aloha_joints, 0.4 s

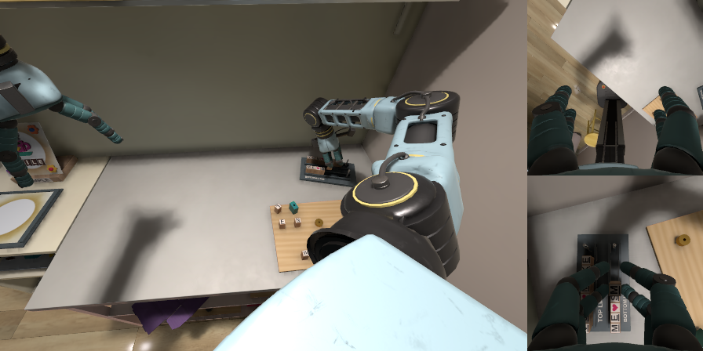R joints 51 87 -78 77 76 -85 -129, 281 -649 902, -40 -25 -88, -53 85 1, 13, tips 19 -15 131, 19 14 131, -19 15 131, -19 -16 131. L joints 122 -4 -106 48 -54 98 -39, 513 -31 1225, 0 0 -100, 0 -100 0, 112, tips 19 66 131, 19 -66 131, -19 -66 131, -19 66 131. Torso joints 761. Base. Camera 106 -60 1458, 44 -48 -76, -74 -68 0
[2.128, -0.077, -1.853, 0.842, -0.949, 1.717, -0.686, 1.00, 0.019, 0.066, 0.131, 0.019, -0.066, 0.131, -0.019, -0.066, 0.131, -0.019, 0.066, 0.131, 0.893, 1.525, -1.354, 1.342, 1.318, -1.491, -2.249, 0.11, 0.019, -0.015, 0.131, 0.019, 0.014, 0.131, -0.019, 0.015, 0.131, -0.019, -0.016, 0.131, 0.761, 0.000, 0.000, 0.000]

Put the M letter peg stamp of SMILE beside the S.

[2.127, -0.079, -1.853, 0.839, -0.949, 1.718, -0.687, 1.00, 0.019, 0.066, 0.131, 0.019, -0.066, 0.131, -0.019, -0.066, 0.131, -0.019, 0.066, 0.131, 0.870, 1.480, -1.369, 1.297, 1.315, -1.452, -2.241, 0.12, 0.019, -0.015, 0.132, 0.019, 0.015, 0.131, -0.019, 0.010, 0.128, -0.019, -0.010, 0.129, 0.761, 0.000, 0.000, 0.000]
